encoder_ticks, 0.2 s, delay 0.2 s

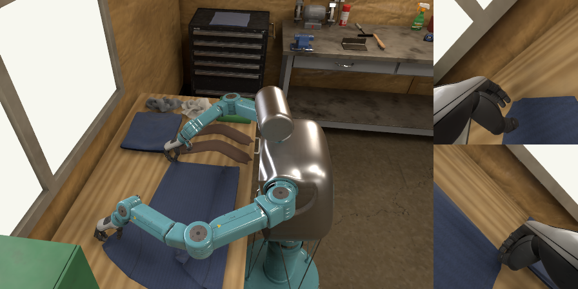R joints 89 45 -83 105 47 -72 66, 595 -194 853, 0 0 -100, 100 -1 0, 0, tips 16 41 123, 21 56 125, 4 54 124. L joints 94 38 -81 65 60 -61 40, 719 303 881, 0 0 -100, -99 -13 0, 35, tips 15 -22 124, 22 -72 126, 4 -72 125. Torso joints 210. Base. Camera 224 1002 1979, 10 -76 -64, -99 -13 1
3058,2560,1099,3244,2577,1227,2795,0,16,41,123,21,56,125,4,54,124,3123,2477,1121,2782,2735,1360,2501,35,15,-22,124,22,-72,126,4,-72,125,210,0,0,2048

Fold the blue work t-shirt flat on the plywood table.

3057,2560,1099,3244,2577,1228,2795,0,17,57,116,20,43,120,4,49,122,3103,2471,1120,2775,2722,1378,2508,37,15,-21,124,22,-73,126,4,-73,125,210,0,0,2048
